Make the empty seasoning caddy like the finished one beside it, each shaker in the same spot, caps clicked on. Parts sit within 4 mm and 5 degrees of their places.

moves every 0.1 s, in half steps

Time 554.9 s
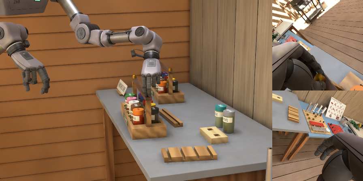C513 R410575591500600500586500449062t514508624i524585625m505585626r489540566l473538559e327562642 L509595642500600500511500599012t514469624i521443626m505441625r488457556l472460551e445539705

L499500501
L499500501t505467486i499518492m500514493
Lt504474490i499515494m500511495l500499500
hold
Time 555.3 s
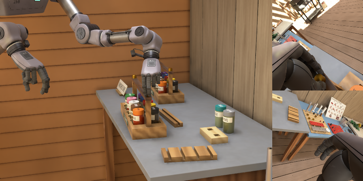C513 R410575591500600500586500449062t515508624i524585625m505585626r489540566l473538559e327562641 L509594643500600500511500599012t514469624i521443626m505441625r488457556l472460551e445539705

Lt503480493i499511496m500509496
Lt501493499i500504499m500503499l500501500
Lt499500500i500500499m500500499
Lt499500500i500500499m500499500
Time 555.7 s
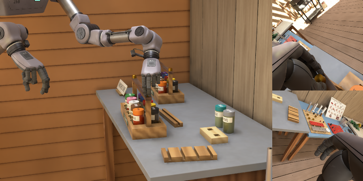C513 R410575591500600500586500449062t515508624i524585625m505585626r489540566l473538559e327562641 L509594643500600500511500599015t514472625i521442626m505440625r488457556l472460551e445539705

Lt500500499i500499500
Lm500499500
Lt501502500i500497500m500497500
Lt501505500i501492500m500493500r500501503l500501502
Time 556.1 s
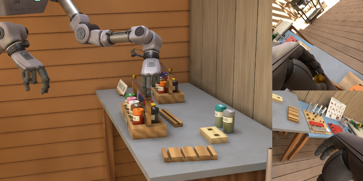C513 R410575591500600500586500449062t514508624i524585625m505585626r489540566l473538559e327562642 L509595643500600500511500599020t514473624i522439626m505437625r488457556l472460551e445539705

Lt501507500i501487499m500490500r500501505l500501504
Lt500506500m500491500r500501505l500501506
Lt500502500m500495500r500501506l500501505
Lr500501505l500501504
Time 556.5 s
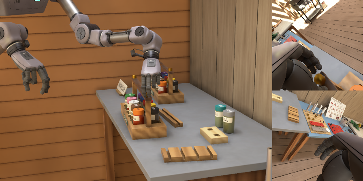C513 R410575592500600500586500449062t514508624i524585625m505585626r489540566l473538559e327562642 L509595643500600500511500599036t515479624i523428625m505428625r489459562l473462557e445539705

L500498500r500501504l500501503
L501486501
L501476504
L503476503
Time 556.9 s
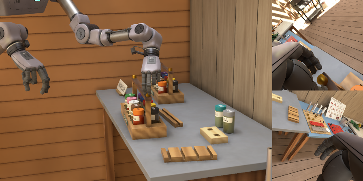C513 R410575592500600500586500449062t515508624i524585625m505585626r489540566l473538559e327562642 L509591643500600500511500599036t515479624i523427625m505427625r489460566l473463559e445540705

L500482503
L500490500
hold
hold
Lt500498500m500501500
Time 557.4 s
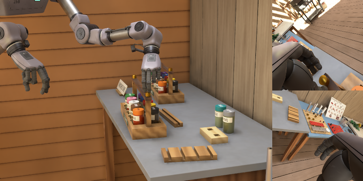C513 R410575591500600500586500449062t515508624i524585625m505585626r489540566l473538559e327562642 L510589643500600500511500599036t515479624i523427625m505427625r489460566l473463559e445540705

Lt500495500i500504500m500504500
Lm500504500
Lt500496500i500504500m500504500
Lt500496500i500504500m500504500
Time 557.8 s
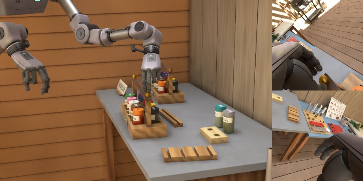C513 R410575591500600500586500449062t514508624i524585625m505585626r489540566l473538559e327562642 L510589643500600500511500599026t515473624i522432625m505432625r489460566l473463559e445540705

Lt500496500m500504500
Lt500496500i500504500m500504500
Lt500496500i500503500m500504500
Lt500496500i500504500m500505500
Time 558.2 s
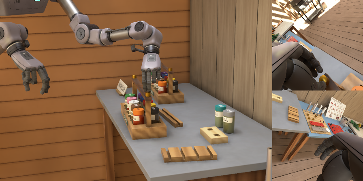C513 R410575591500600500586500449062t514508624i524585625m505585626r489540566l473538559e327562642 L510589643500600500511500599017t515469624i522436625m505437625r489460566l473463559e445540705

Lt500496500i500504500m500505500
Lt500496500i500504500m500505500
Lt500496500i500504500m500505500
Lt500496500i500504500m500505500
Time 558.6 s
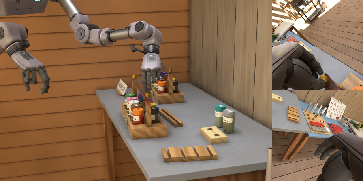C513 R410575592500600500586500449062t514508624i524585625m505585626r489540566l473538559e327562642 L510589643500600500511500599007t515464624i522441625m505443625r489460566l473463559e445540705

Lt500496500i500504500m500505500
Lt500496500i500504500m500505500
Lt500496500i500504500
Lt500496500i500504500
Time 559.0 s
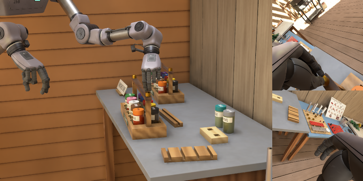C513 R410575592500600500586500449062t515508624i524585625m505585626r489540566l473538559e327562642 L510590643500600500511500599000t515459625i521446625m505449625r489460566l473463559e445540705

L500504500t500496499i500501500m500502499
L500506500t501485494i499507497m500507496r500500498l500499498
L500508500t502482492i499509496m500509495r500500497l500500497
L500510500t501492497i500504498m500504498r500500497
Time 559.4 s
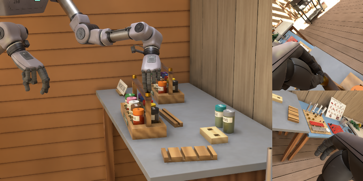C513 R410575591500600500586500449062t515508624i524585625m505585626r489540566l473538559e327562642 L510591643500600500511500599000t515456623i521447625m505451624r489460563l473462557e445540705

L500510500t501498500i500501500m500502500r500500497l500500498
L499514501t501495498i500503499m500503499r500500497l500500498
L497518503r500499498l500499499
L496520504r500499500
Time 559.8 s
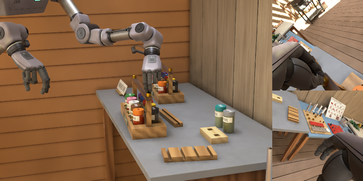C513 R410575591500600500586500449062t515508624i524585625m505585626r489540566l473538559e327562642 L510591643501600499511501599000t515458624i521447625m505452624r489459560l473462555e445539705

L496522504r500500501
Lr500500502l500500501
hold
L493522507t501493498
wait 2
L491512505
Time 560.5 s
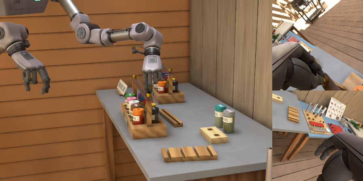C513 R410575591500600500586500449062t514508624i524585625m505585626r489540566l473538559e327562642 L511591642501600499511501599000t515458624i521447625m505452624r489459562l473462556e445539705

L491504505
L493496504
L499488501
L500484500t501493498
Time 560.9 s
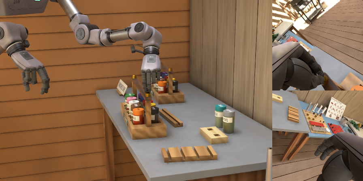C513 R410575592500600500586500449062t515508624i524585625m505585626r489540566l473538559e327562641 L509590643500600500511500599000t515457624i521447625m505451625r489459562l473462556e445540705

L501486499t501492497i500504498
L500494500t501491497i500505498m500503498
Lt501490496m500504497r500500499
Lt501489496i500506498m500505497l500500499
Lt501488496i499507498r500500499
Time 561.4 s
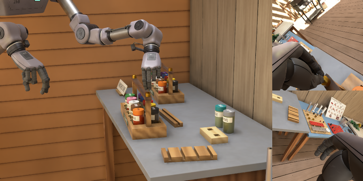C513 R410575591500600500586500449062t514508624i524585625m505585626r489540566l473538559e327562641 L510588643500600500511500599000t515456624i521447625m505451624r489459561l473462556e445540704

L500498500t501492497i500505498m500503498r500500498l500500498
L500488503t500501499i500497500m500495500r500500499l500500499
L500474506t500518501i501489501m500483502r500501503l500500503
L498452513t500527501i502478501m500473501r500501505l500501505
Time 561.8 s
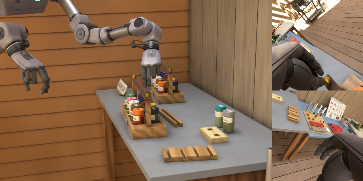C513 R410575592500600500586500449062t515508624i524585625m505585626r489540566l473538559e327562641 L509584644500600500511500599011t515466624i522439626m505439626r489460562l473462557e445540705

L497434523t500526501i502483500m500480500r500500505
L497420531i501486499m500486499
L496410537m500494500r500500501
L496410537
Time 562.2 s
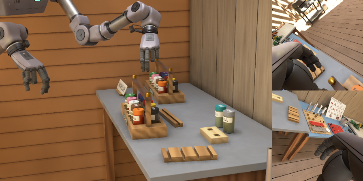C513 R410575591500600500586500449062t515508624i524585625m505585626r489540566l473538559e327562641 L509567651501600499511500599049t515486625i523422625m505421625r489460566l473463559e444541706

L498414535
L498436527
L500458517
L500478508
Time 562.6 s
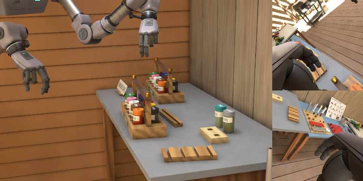C513 R410575591500600500586500449062t514508624i524585625m505585626r489540566l473538559e327562641 L508555656501600500511500599050t515486625i523421625m505421625r489460566l473463559e447540707

hold
hold
hold
hold
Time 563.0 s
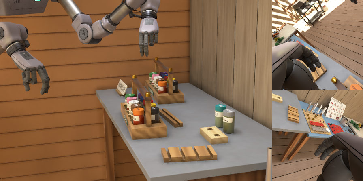C513 R410575592500600500586500449062t515508624i524585625m505585626r489540566l473538559e327562642 L508554656500600500511500599050t515486625i523421625m505421625r489460566l473463559e447540707

hold
hold
hold
hold
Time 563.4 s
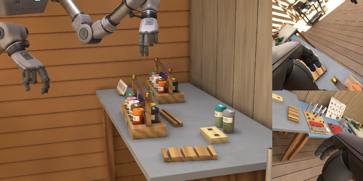C513 R410575592500600500586500449062t515508624i524585625m505585626r489540566l473538559e327562642 L508554656500600500511500599050t515486625i523421625m505421625r489460566l473463559e447540707

done
